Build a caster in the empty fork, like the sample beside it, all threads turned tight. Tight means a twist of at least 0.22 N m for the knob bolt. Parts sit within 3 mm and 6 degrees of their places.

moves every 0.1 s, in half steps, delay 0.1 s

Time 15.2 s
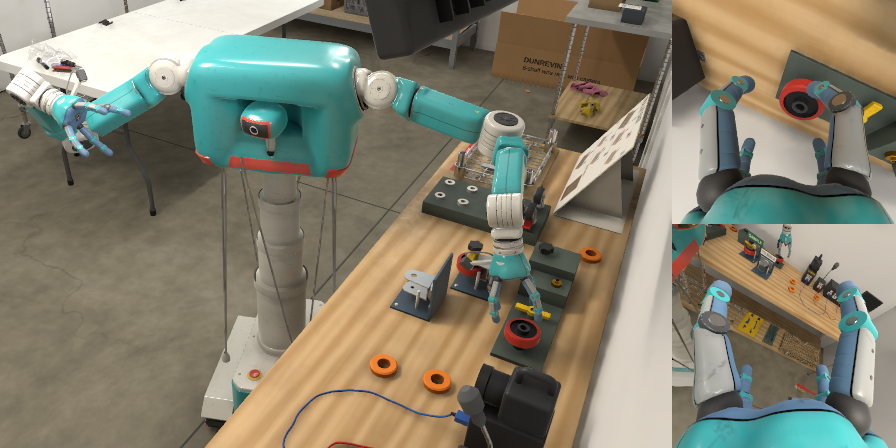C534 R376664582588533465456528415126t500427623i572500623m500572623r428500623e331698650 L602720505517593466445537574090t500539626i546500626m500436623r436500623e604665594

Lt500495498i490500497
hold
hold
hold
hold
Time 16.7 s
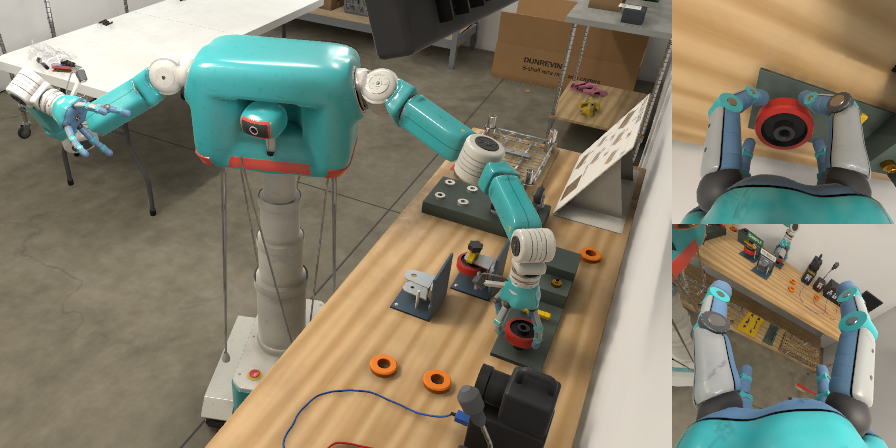C534 R376664582588533465456528415126t500427623i572500623m500572623r428500623e331698650 L604735506499600500441499581081t500530623i530500623m500436623r436500623e589672577

L502506501
hold
hold
hold
hold
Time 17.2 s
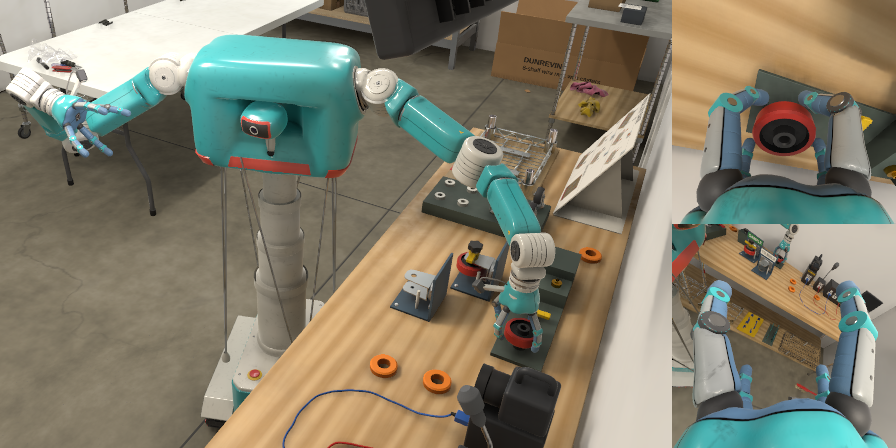C534 R376664582588533465456528415126t500427623i572500623m500572623r428500623e331698650 L604737506500600500441500581081t500530623i530500623m500436623r436500623e588673576

L499500502
hold
L499500502
hold
hold
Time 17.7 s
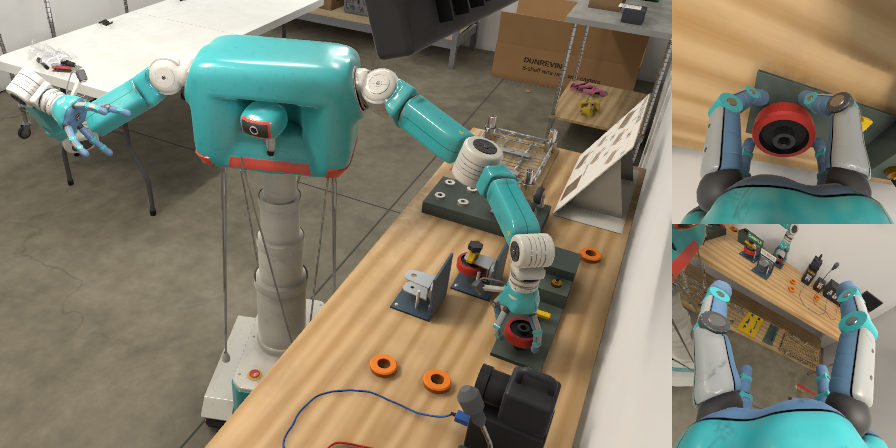C534 R376664582588533465456528415126t500427623i572500623m500572623r428500623e331698650 L604737506500600500441500581081t500530623i530500623m500436623r436500623e588673576

hold
hold
Lt500490500i489500500m500511501r511500501
hold
Li491500500m500510501r510500501
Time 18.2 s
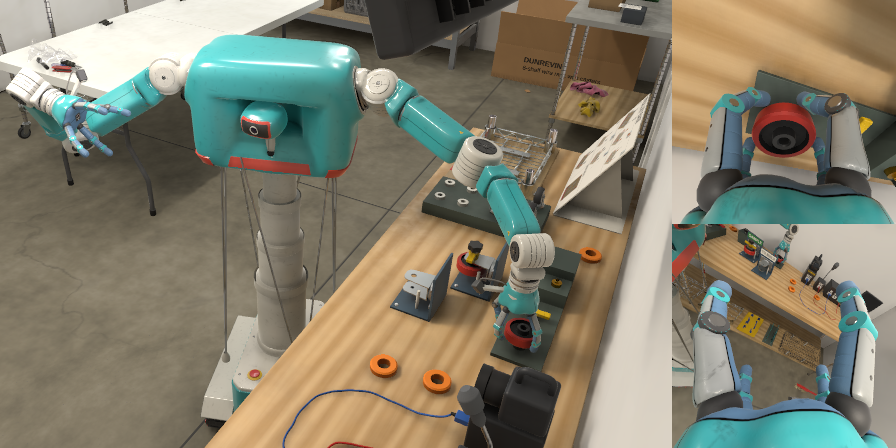C534 R376664582588533465456528415126t500427623i572500623m500572623r428500623e331698650 L604737506500600500441500581066t500523624i524500624m500443624r443500624e588673576

Lm500508499r508500499
Lt500497499i497500499m500509499r509500499
Lt500495498i495500498
Lt500494497i493500497m500509500
Lt500493497i492500497
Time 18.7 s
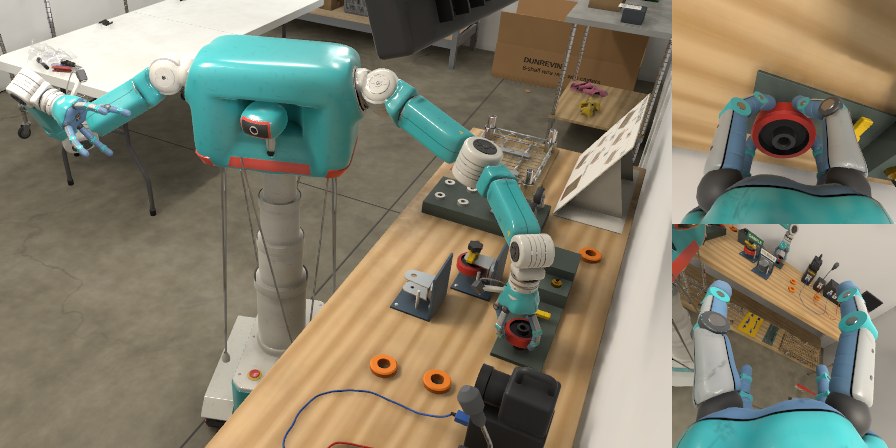C534 R377664582588533465456528415126t500427623i572500623m500572623r428500623e331698650 L604737506500600500441500581063t500521624i521500624m500444623r445500623e588673576

Lt500492497i491500497
Li490500497
hold
hold
L499480502
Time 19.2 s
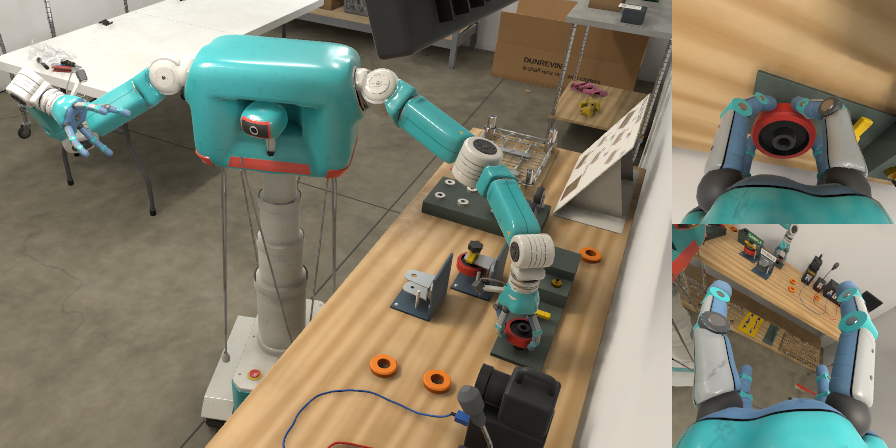C534 R376664582588533465456528415126t500427623i572500623m500572623r428500623e331698650 L604737506500600500441500581063t500520623i520500624m500444623r444500623e588673576

L499460502497500497500
L497436503491504495500
L491416508486506492500
L480404517478506489500
L466404530475508486500
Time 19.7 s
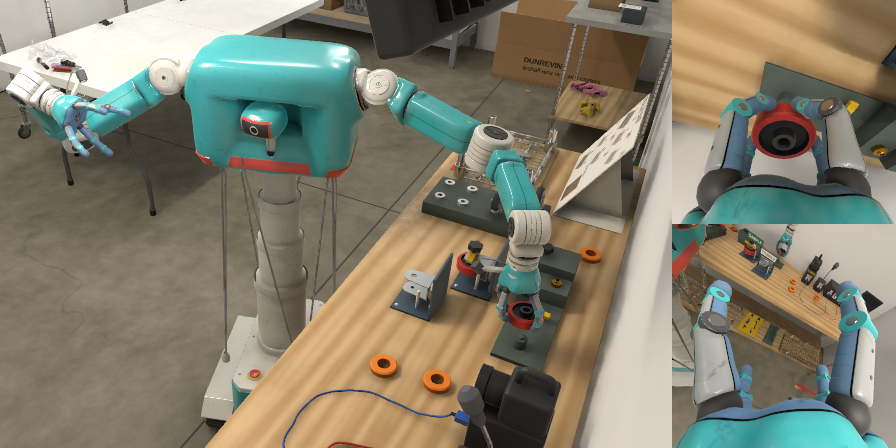C534 R377664582588533465456528415126t500427623i572500623m500572623r428500623e331698650 L602720507506599490444512582063t500520623i520500624m500444623r444500623e599665586

L445418545475510486500e552452573
L428436554476510489500
L418460561476510491500
L414478567477510493500
L411492570483510495500
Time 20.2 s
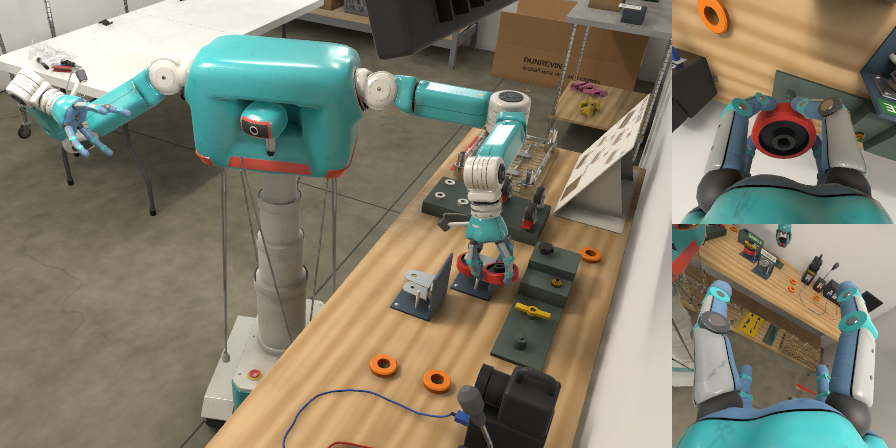C534 R377664582588533465456528415126t500427623i572500623m500572623r428500623e331698650 L584706521515593466454537581063t500520623i520500624m500444623r444500623e609651604

L410496567488510499500
L410498565495510503500
L412498566501510504500
L412496566505510506500
L413498564508510507500
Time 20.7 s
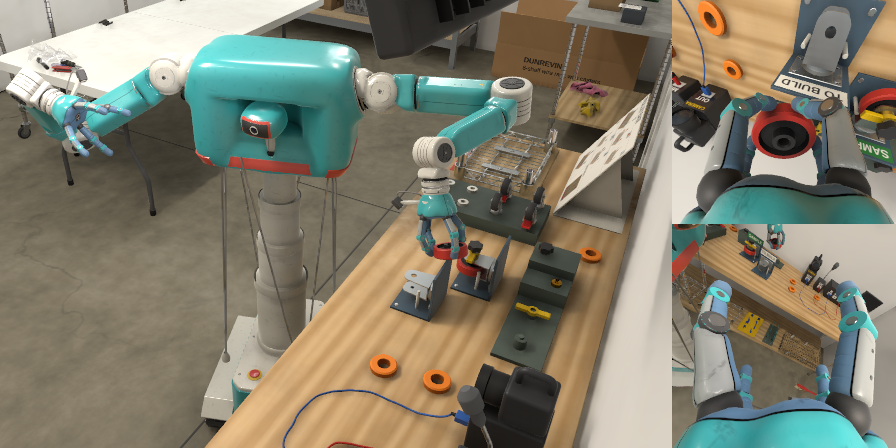C534 R377664582588533465456528415126t500427623i572500623m500572623r428500623e331698650 L563706537511591461460541582063t500520623i520500624m500444623r444500623e610648607

L415504563519510508500
L418514561526510510500
L423530557531510509500
L432550549534510506500
L445572538530510503500
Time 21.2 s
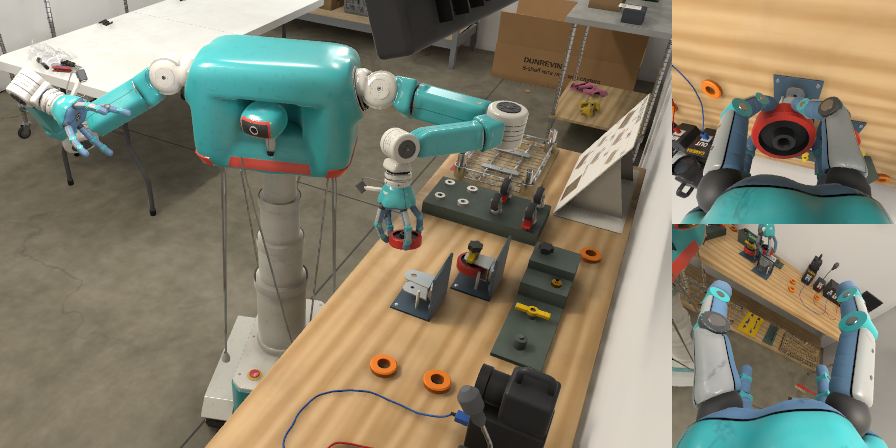C534 R376664582588533465456528415126t500427623i572500623m500572623r428500623e331698650 L539713554501599483467516593063t500520623i520500624m500444623r444500623e604663594

L461586526527510502500
L478582517521508500500
L491568508513506500500
L499546504506502500500
L499526502
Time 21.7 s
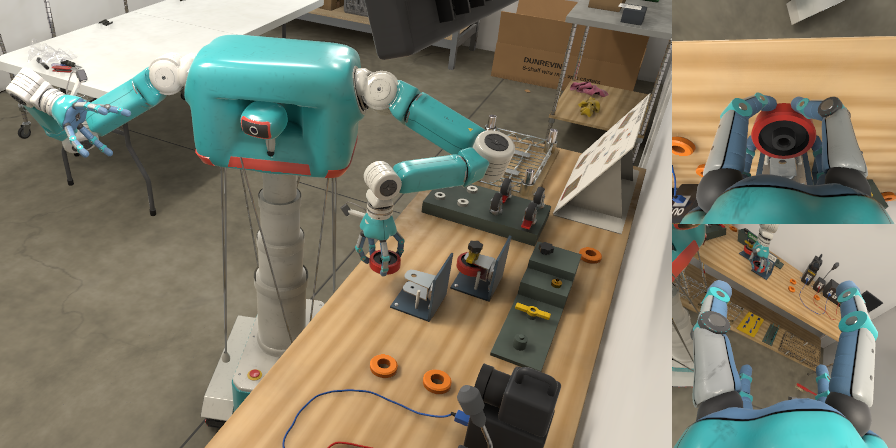C534 R376664582588533465456528415126t500427623i572500623m500572623r428500623e331698650 L533732558500600499472501596063t500520623i520500624m500444623r444500623e599676589

L499508502502500501500
hold
hold
L500496500498500499500
hold
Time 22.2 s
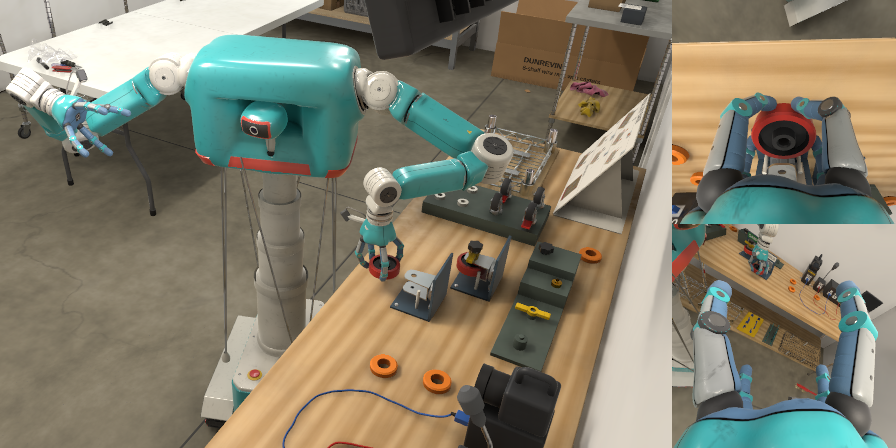C534 R377664582588533465456528415126t500427623i572500623m500572623r428500623e331698650 L533734559500600501472500596063t500520623i520500624m500444623r444500623e598678590

hold
L508504494
L514510487501498502500
L519510485501496504500
L522506483
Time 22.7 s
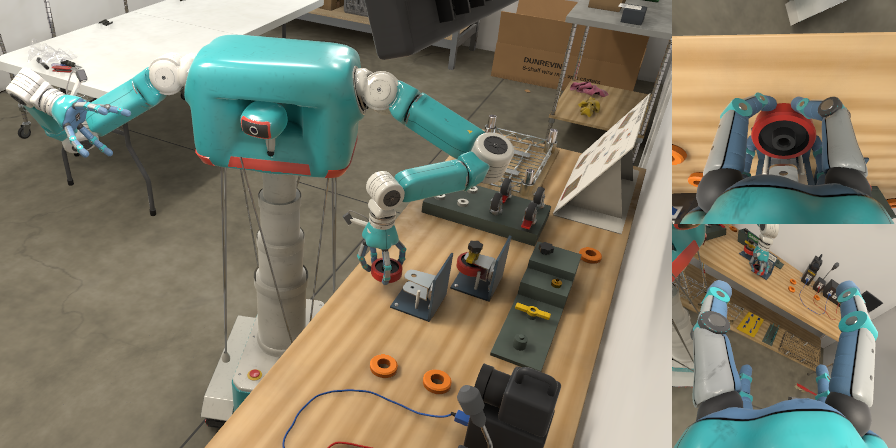C534 R377664582588533465456528415126t500427623i572500623m500572623r428500623e331698650 L536736556499600501471499596063t500520623i520500624m500444623r444500623e599677591

L523502486
L522500490
L516498494
L509498496
L505496497500500500500
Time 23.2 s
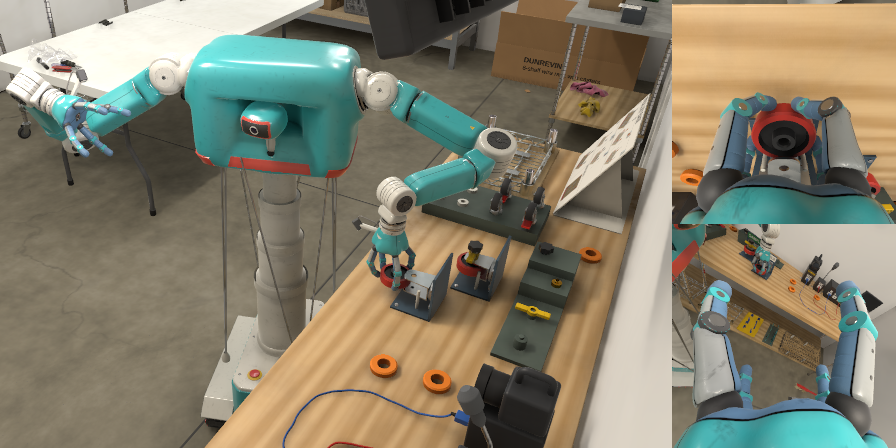C534 R377664582588533465456528415126t500427623i572500623m500572623r428500623e331698650 L540737553498600500471499596063t500520623i520500624m500444623r444500623e601676593

hold
hold
hold
hold
hold
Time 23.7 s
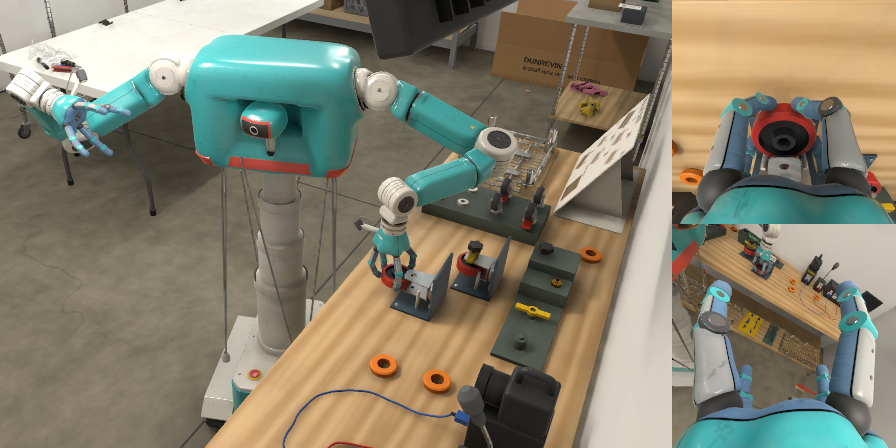C534 R376664582588533465456528415126t500427623i572500623m500572623r428500623e331698650 L541737553498600500471499596063t500520623i520500624m500444623r444500623e601675593

L502498501
L504498499
L509498498502500501500
L511496497
L512496495
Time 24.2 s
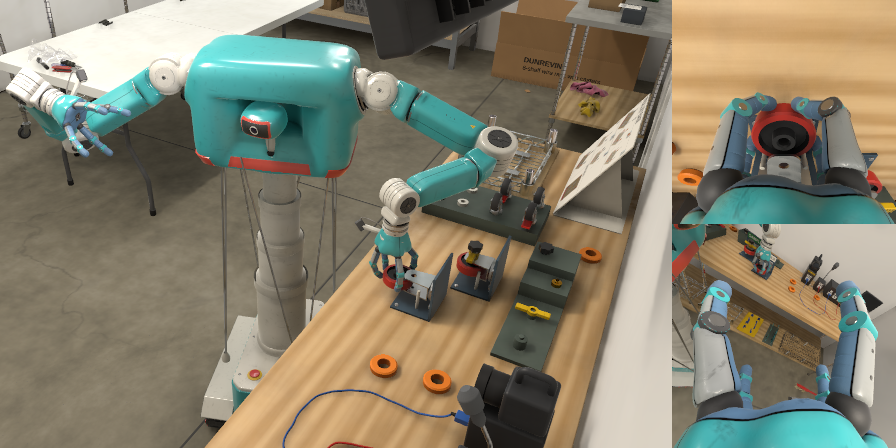C534 R376664582588533465456528415126t500427623i572500623m500572623r428500623e331698650 L542737553498600501471498596063t500520623i520500624m500444623r444500623e602675593

L510496495
L510498495
L509498496
L509496496
L510496495
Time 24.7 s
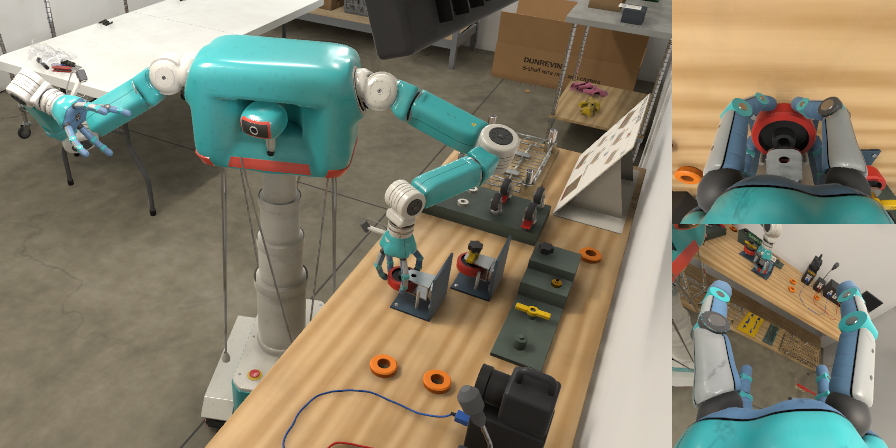C534 R377664582588533465456528415126t500427623i572500623m500572623r428500623e331698650 L544737551498600501471498596063t500520623i520500624m500444623r444500623e602674594

L512498495
L511498497
L511496497
L509496496
L510498495
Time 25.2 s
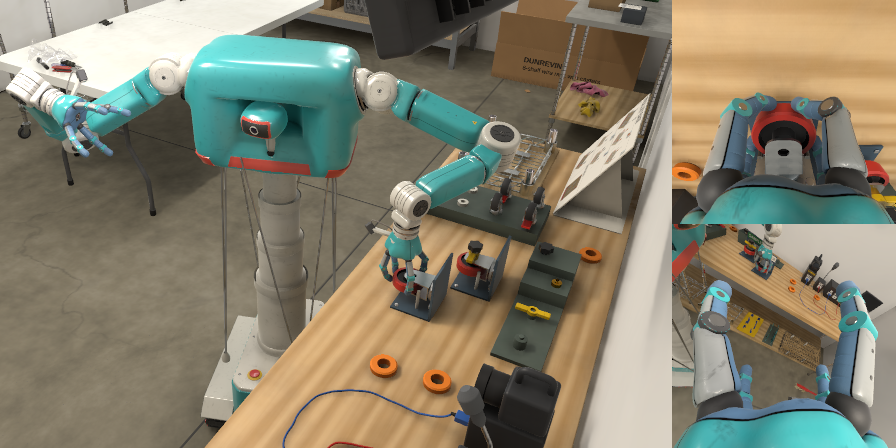C534 R376664582588533465456528415126t500427623i572500623m500572623r428500623e331698650 L548737550498600501471498596063t500520623i520500624m500444623r444500623e603672595

L510498495
L509496496
L507496498
L504498499
hold
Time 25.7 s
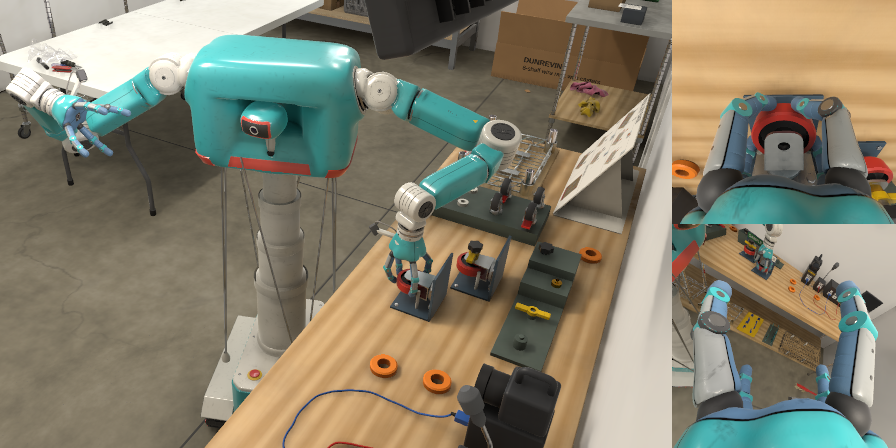C534 R377664582588533465456528415126t500427623i572500623m500572623r428500623e331698650 L550737549498600501471498596063t500520623i520500624m500444623r444500623e604672596

hold
hold
Lt500500501i500500499m500505500r504500500
L500494500t500499500i499500500m500500501r500500501
Lt500501500i501500500m500498500r498500500
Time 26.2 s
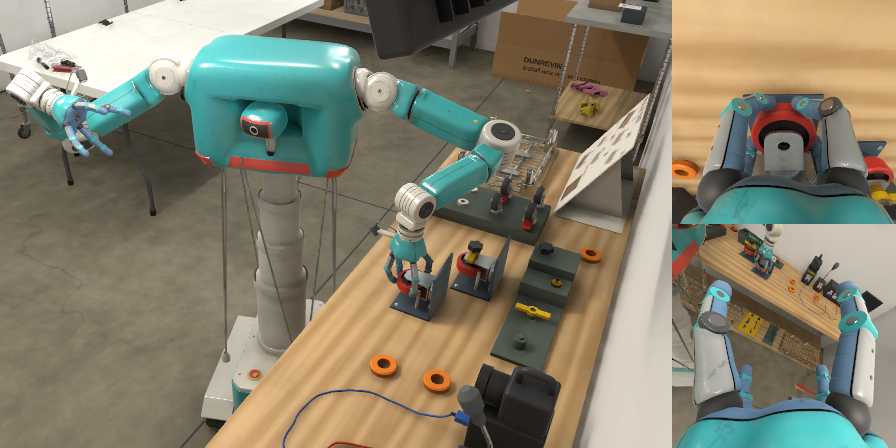C534 R377664582588533465456528415126t500427623i572500623m500572623r428500623e331698650 L550737548498600501471498596064t500521624i521500624m500443623r444500623e604672596

Lt500502499i502500500m500497500r497500500
Lt500504500i504500500m500497500r496500500
L501494502t500512500i511500500m500493500r493500500
L501486502t500526500i527500499m500486500r486500500
L499476502t500531499i532500499
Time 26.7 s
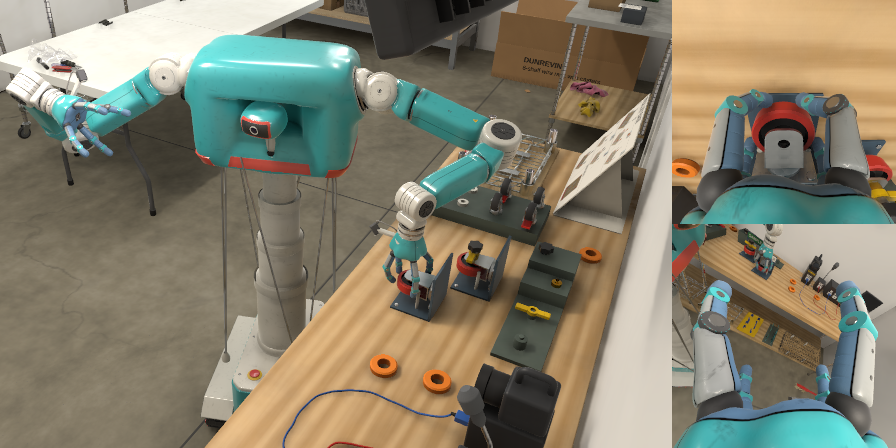C534 R377664582588533465456528415126t500427623i572500623m500572623r428500623e331698650 L550736549498600501471498596079t500530624i528500624m500437623r437500623e604671596

L500466500t500532499i534500499
L500462500t500521499i525500499
L500470500t500513499
L499482502
hold
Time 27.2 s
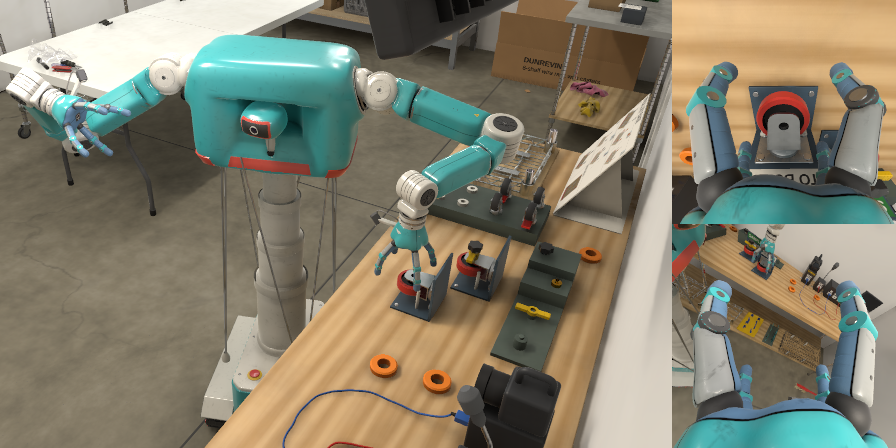C534 R376664582588533465456528415126t500427623i572500623m500572623r428500623e331698650 L550729548498600501471498596126t500567623i567500623m500427623r427500623e605667596

L500496500t500501500
hold
hold
hold
L501480502498494499500t500496500i496500500m500505500r505500500
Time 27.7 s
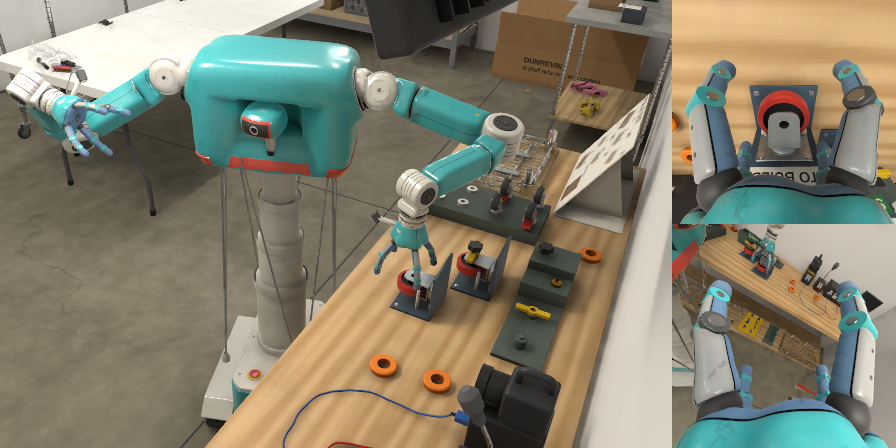C534 R376664582588533465456528415126t500427623i572500623m500572623r428500623e331698650 L550728548498600501471498596126t500569623i568500623m500427623r427500623e605667596

L501460502494488500500t500488500i488500500m500513500r513500500
L508436502488478499500m500512500r512500500
L520418502482468497500t500492500i489500500m500511500r511500500
L543416502480460496500t500495500i489500500m500512500r511500500
L568430503478456496500t500496500i488500500m500512500r512500500
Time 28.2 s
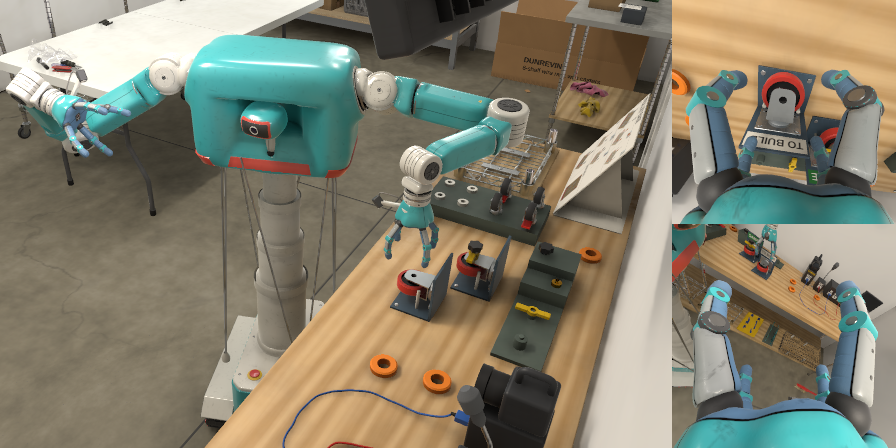C534 R376664582588533465456528415126t500427623i572500623m500572623r428500623e331698650 L555712548501599489449510586099t500556623i553500623m500443623r443500623e609654602

L591460503478456496500t500496500i489500500m500512500r511500500
L602484501477456493500t500495500i488500500m500512500r511500500
L606496500477456493500t500493500i488500500m500512500r512500500
L608500500477458493500t500491500i488500500m500512500r512500500
L608500502481458494500t500491500i488500500m500512500r512500500
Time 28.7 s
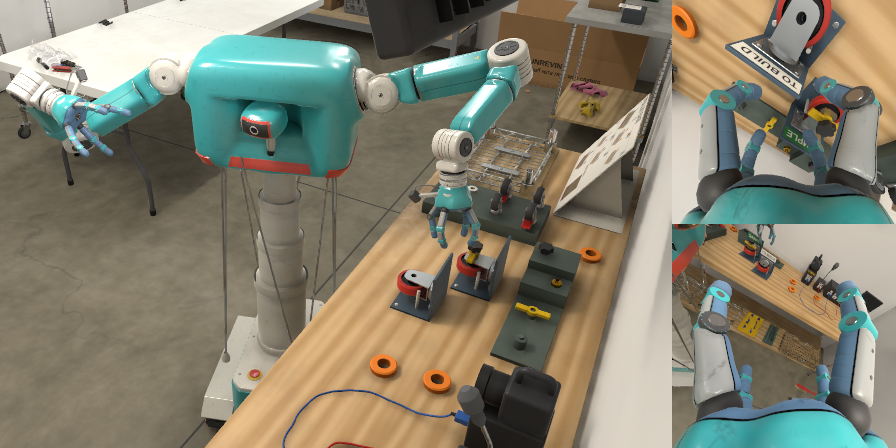C534 R377664582588533465456528415126t500427623i572500623m500572623r428500623e331698650 L578707548513595472423527558075t500548623i538500623m500460623r459500623e608629617

L608500500488458499500t500490500i487500500m500512500r512500500
L609502498498458506500t500488500i492500500m500512500r513500500
L609506496509458513500t500488500i494500500m500506500r508500500
L609510496512458516500t500488500i496500500m500506500r506500500
L607514498513458518500t500493500i498500499m500502499r502500499
